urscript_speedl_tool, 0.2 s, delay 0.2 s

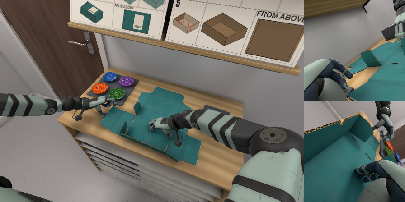R 52 632 354, -1 100 3, -89 -3 45, 81, tips 13 -9 103, 18 89 104, 3 89 105, -11 90 102. L -194 616 473, 60 80 -5, -68 48 -55, 33, tips 12 -8 92, 12 -71 93, 5 -37 62, -9 -34 56. Base. Camera 645, 2 75 66, 100 -2 0

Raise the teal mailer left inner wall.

speedl(in_tool([0.000, 0.000, 0.000, 0.00, 0.00, 0.00]), a=5) # right
rq_move(0) # right
set_thumb([0.000, 0.000, 0.000]) # right
set_index([0.000, 0.000, 0.000]) # right
set_middle([0.000, 0.000, 0.000]) # right
set_ring([0.000, 0.000, 0.000]) # right
speedl(in_tool([0.038, -0.035, -0.015, 0.00, 0.00, 0.00]), a=5) # left
rq_move(151) # left
set_thumb([0.000, 0.000, 0.000]) # left
set_index([0.000, 0.000, 0.000]) # left
set_middle([0.000, 0.000, 0.000]) # left
set_ring([0.000, 0.000, 0.000]) # left
set_base([0.000, 0.000, 0.00])
